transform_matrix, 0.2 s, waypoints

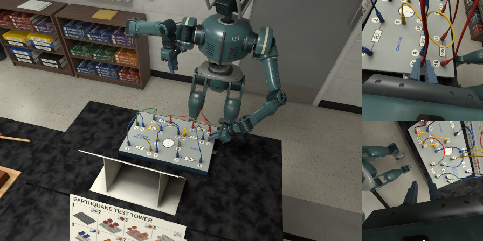R 401 -200 1170, 4 14 -99, 97 -25 0, 26. L 526 40 880, -6 -71 -70, -100 9 0, 12. Base. Camera 1370 73 1883, -66 -16 -73, -25 97 2
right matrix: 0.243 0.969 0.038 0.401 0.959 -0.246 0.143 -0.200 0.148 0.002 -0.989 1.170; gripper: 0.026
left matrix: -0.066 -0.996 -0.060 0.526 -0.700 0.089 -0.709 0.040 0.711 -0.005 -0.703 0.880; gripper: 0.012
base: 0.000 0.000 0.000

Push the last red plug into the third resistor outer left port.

left matrix: -0.066 -0.996 -0.061 0.526 -0.700 0.089 -0.708 0.040 0.711 -0.004 -0.703 0.876; gripper: 0.000
